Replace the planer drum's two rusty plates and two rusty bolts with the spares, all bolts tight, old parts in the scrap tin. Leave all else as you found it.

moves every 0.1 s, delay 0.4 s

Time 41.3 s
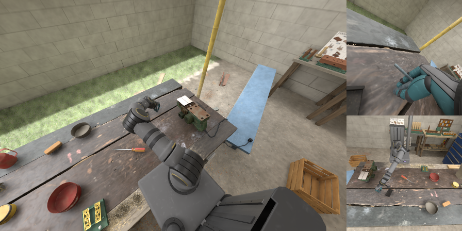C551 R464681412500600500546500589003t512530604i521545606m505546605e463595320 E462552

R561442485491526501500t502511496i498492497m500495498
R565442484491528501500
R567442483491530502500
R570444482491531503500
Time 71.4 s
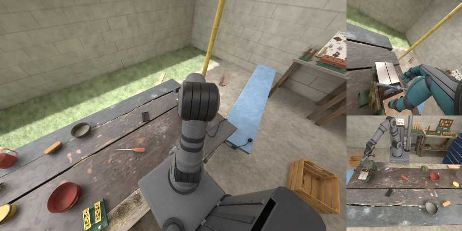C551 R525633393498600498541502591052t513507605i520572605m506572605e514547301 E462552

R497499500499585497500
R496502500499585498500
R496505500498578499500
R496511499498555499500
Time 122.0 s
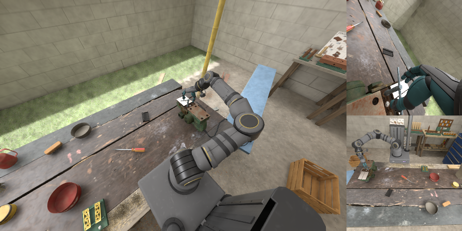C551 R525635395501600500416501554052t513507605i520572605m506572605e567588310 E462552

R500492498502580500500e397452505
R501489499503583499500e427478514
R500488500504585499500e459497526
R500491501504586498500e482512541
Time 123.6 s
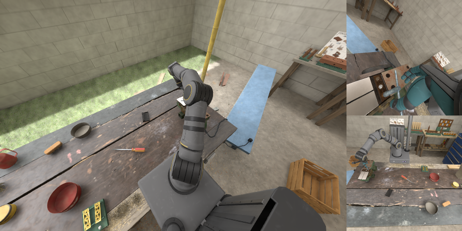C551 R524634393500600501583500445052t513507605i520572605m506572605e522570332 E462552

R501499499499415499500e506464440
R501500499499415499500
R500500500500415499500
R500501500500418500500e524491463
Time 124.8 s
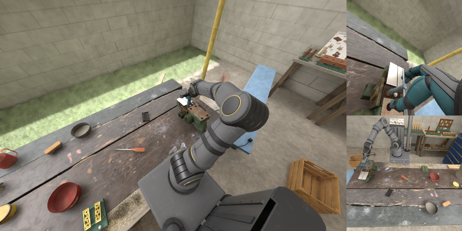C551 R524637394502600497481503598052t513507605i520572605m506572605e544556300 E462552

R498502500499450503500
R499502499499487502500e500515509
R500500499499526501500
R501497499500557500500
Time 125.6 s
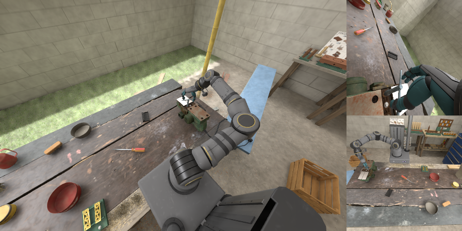C551 R525635395501600500408501540052t513507605i520572605m506572605e567591313 E462552

R500496497501581501500e386425497
R500493498502583500500e399453508
R501490500503585499500e429479517
R501488501504586498500e461499529
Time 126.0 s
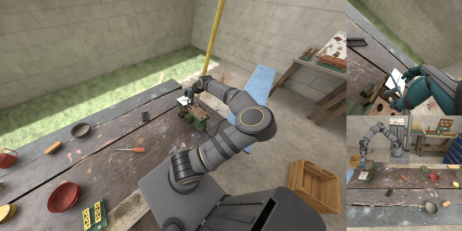C551 R525633395501600499466502594052t513507605i520572605m506572605e559568300 E462552

R500491501504586498500e483514544
R499495501502586497500e492526555
R497498500501586497500e493535562
R496501499499586498500
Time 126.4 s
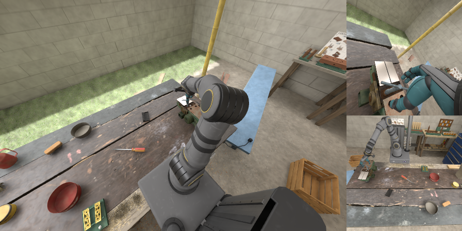C551 R525633393499600497548504588052t513507605i520572605m506572605e530550301 E462552

R496503499498586498500
R496507498498577498500
R496513498497554498500e493540538
R497515498
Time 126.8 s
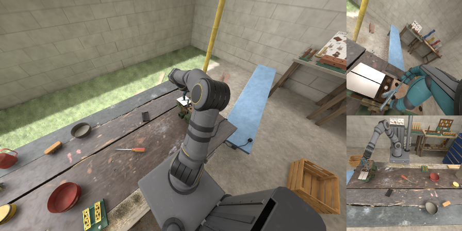C551 R525631394498600501598502518052t513507605i520572605m506572605e526555314 E462552

R498512499
hold
R499503500500501500500
hold
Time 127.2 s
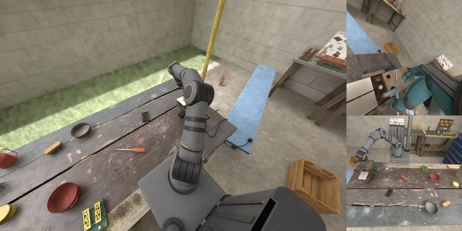C551 R525633394500600501584501446052t513507605i520572605m506572605e522568330 E462552

hold
R500499500
R500499500500491500500
R501499500500468500500
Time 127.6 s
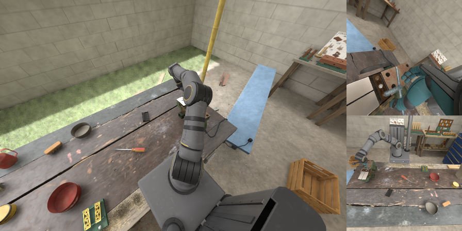C551 R524635393500600500581500441052t513507605i520572605m506572605e522572333 E462552

R502499500500444500500e508465467
R502499499500427500500
R502499499500419500500
R502499499500416499500e509458440
R501499500500415499500
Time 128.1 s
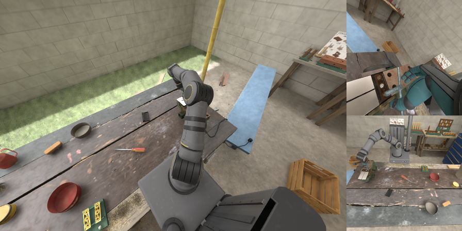C551 R524635393500600500589500454052t513507605i520572605m506572605e522570332 E462552

R501500500500415499500
R500500500500416499500e511482453
R500501500500418500500
R500501502500420500500
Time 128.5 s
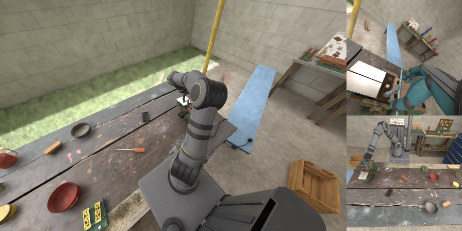C551 R526635394499600500594501534052t513507605i520572605m506572605e525557317 E462552

R501498504502423500500e594543484
R502494506503425501500
R503491506504424502500
R504492506503421503500
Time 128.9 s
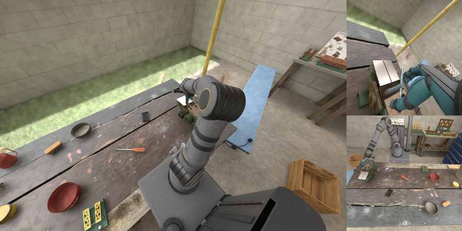C551 R525636393500600497534503594052t513507605i520572605m506572605e529550303 E462552

R503496504501418503500
R501500503500417503500
R498502501499434503500
hold
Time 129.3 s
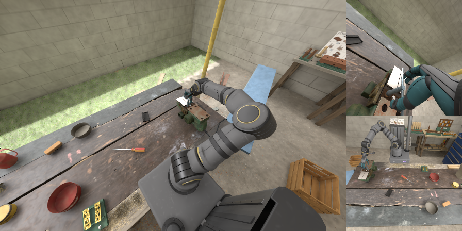C551 R525636394503600498457503590052t513507605i520572605m506572605e556565300 E462552

R499501499499499502500e502507500
R500499499500536501500e508481471
R502496498500564500500
R501493497500577500500
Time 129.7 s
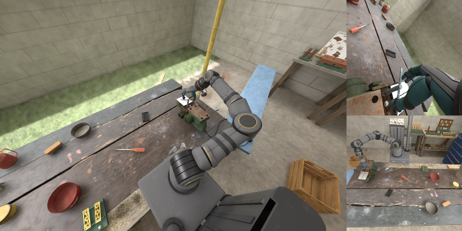C551 R525635395501600501406501533052t513507605i520572605m506572605e567590311 E462552

R500492497501581501500e456407459
R499493497501580502500
R499495496501580501500
R499495497501581501500
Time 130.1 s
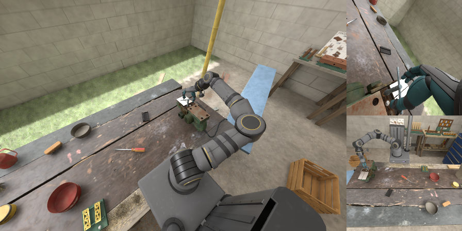C551 R525634395502600500421501561052t513507605i520572605m506572605e568588309 E462552

R500493498502584500500e404458510
R500489500504585499500e439485521
R501489501505586498500e469505534
R500492501504586497500e486518548
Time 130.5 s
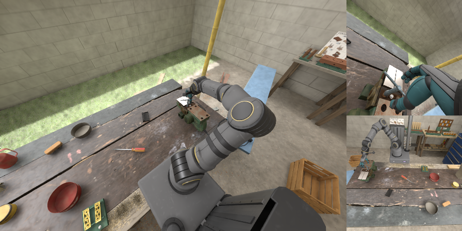C551 R525634394501600497492503600052t513507605i520572605m506572605e551560299 E462552

R499496501502586497500e492529559
R497498500500586497500e492538564
R496501499499586498500
R496504499498586499500
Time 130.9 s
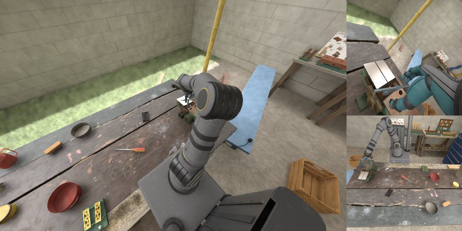C551 R525632394498600498571503570052t513507605i520572605m506572605e528550304 E462552

R496509498498570499500
R496514498497546499500
R498514498498508499500e500511510
R500510499499470499500e506486486
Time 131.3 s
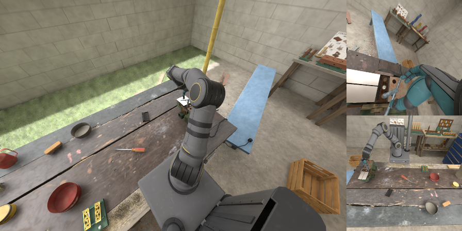C551 R525631394498600502599502489052t513507605i520572605m506572605e525559320 E462552

R501505499500441499500e511467466
R502501499500424499500e511457452
R501499499500417499500
R501499500500415499500
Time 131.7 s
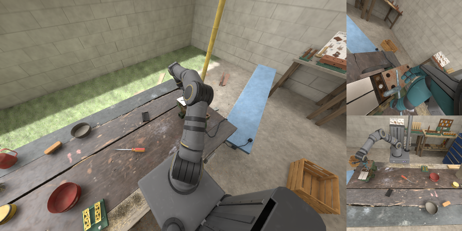C551 R524634393500600500585501447052t513507605i520572605m506572605e522570332 E462552

R501500500499415499500e506466440
R501500499499415499500
R501501499499416499500e518486456
R500501501500417500500
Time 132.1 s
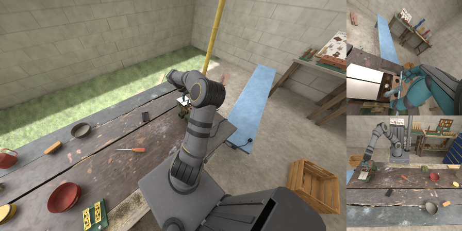C551 R525635394499600501598501519052t513507605i520572605m506572605e526560321 E462552

R500500503501419500500
R501497505503422501500e603557485
R503493506504423502500e609584494
R504491506503422503500e595602508
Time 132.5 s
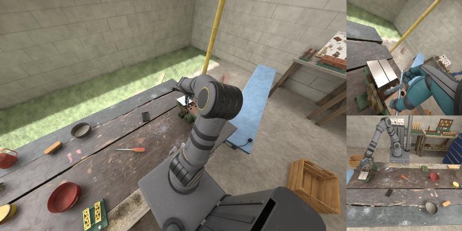C551 R525636393500600498548502588052t513507605i520572605m506572605e528551304 E462552

R503493505502419503500e564603526
R501497503501417503500e532591544
R499501502500422503500
R498502500500443503500
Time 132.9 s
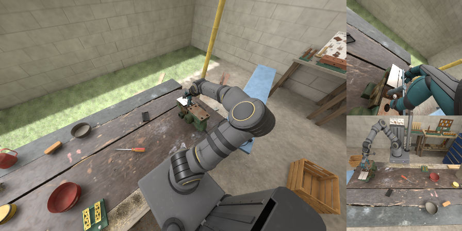C551 R525636394502600498468503595052t513507605i520572605m506572605e552561300 E462552

hold
hold
hold
hold
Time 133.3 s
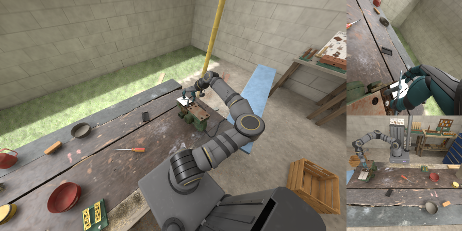C551 R525635395502600501409501541052t513507605i520572605m506572605e568589309 E462552

hold
R500499500499525500500
R501498500499549500500e510470462
R502495499500571500500
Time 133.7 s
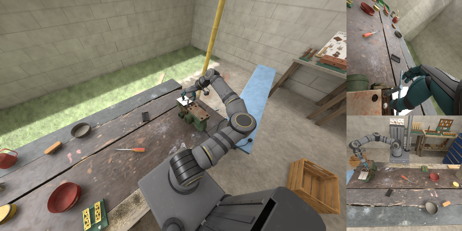C551 R525635395500600501402500522052t513507605i520572605m506572605e566594316 E462552

R501493498501579500500
R500492497501581501500e452406460
R499494496501580501500
R499496496501580501500
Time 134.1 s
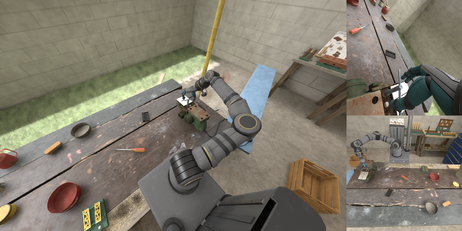C551 R525635395501600500412501547052t513507605i520572605m506572605e567592312 E462552

R499495497501581501500e389434503
R500492499503584500500e411462513
R500489500504585499500e445488524
R500490501504586498500e472507538
